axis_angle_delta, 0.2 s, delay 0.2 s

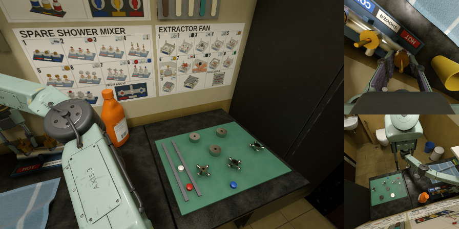R 746 417 89, 0 0 -100, -63 77 0, 36. Base. Head -13 34. Camera 241 -21 489, 80 -19 -56, -23 -97 0

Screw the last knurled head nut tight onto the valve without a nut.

position: 0.0 0.0 -0.1; rotation: 0.01 0.04 -1.00 5.5; gripper: 2.5
base: 0.0 0.0 0.0
head: 0.1 0.0
